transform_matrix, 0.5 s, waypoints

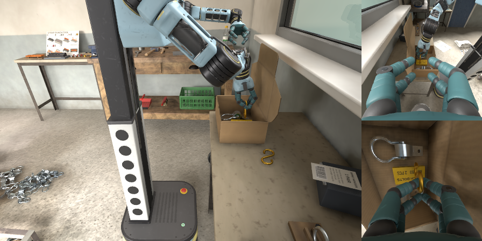R 446 13 916, 27 -2 -96, 96 -5 27, 0, tips 18 -5 129, 19 4 130, -19 6 130, -19 -5 130. L 448 299 1154, -5 -90 -43, -100 5 0, 25, tips 18 21 132, 19 -21 131, -19 -20 131, -19 21 131. Base. Camera 186 -855 1327, -4 87 -49, 100 3 -4
right matrix: 0.056 0.962 0.268 0.446 0.998 -0.053 -0.017 0.013 -0.002 0.269 -0.963 0.916; gripper: 0.000; thumb: 0.018 -0.005 0.129; index: 0.019 0.004 0.130; middle: -0.019 0.006 0.130; ring: -0.019 -0.005 0.130
left matrix: -0.023 -0.999 -0.046 0.448 -0.425 0.051 -0.904 0.299 0.905 -0.001 -0.425 1.154; gripper: 0.025; thumb: 0.018 0.021 0.132; index: 0.019 -0.021 0.131; middle: -0.019 -0.020 0.131; ring: -0.019 0.021 0.131
base: 0.000 0.000 0.000

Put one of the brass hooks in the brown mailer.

right matrix: 0.057 0.994 -0.095 0.387 0.998 -0.057 0.006 0.016 0.000 -0.095 -0.995 0.865; thumb: 0.019 0.001 0.127; index: 0.019 -0.007 0.124; middle: -0.019 -0.005 0.124; ring: -0.019 0.006 0.125
left matrix: -0.023 -0.999 -0.046 0.448 -0.425 0.051 -0.904 0.299 0.905 -0.002 -0.425 1.154; index: 0.019 -0.021 0.132; middle: -0.019 -0.021 0.131
